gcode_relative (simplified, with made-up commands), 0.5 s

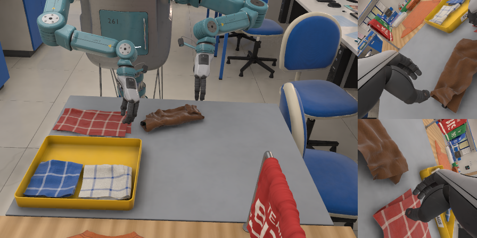R 545 57 40, 13 -28 -95, 90 43 0, 35, tips 15 22 124, 21 72 125, 4 72 125. L 485 306 113, 3 0 -100, -100 -1 -3, 40, tips 15 -19 124, 21 -74 126, 4 -74 126. Base. Camera 1495 225 685, -83 2 -56, -1 100 5

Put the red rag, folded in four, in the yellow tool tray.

T1 G91 G1 X4.2 Y2.4 Z-16.3
T2 G91 G1 X0.0 Y0.0 Z0.0 A0.0 B0.0 C0.0 S39.6
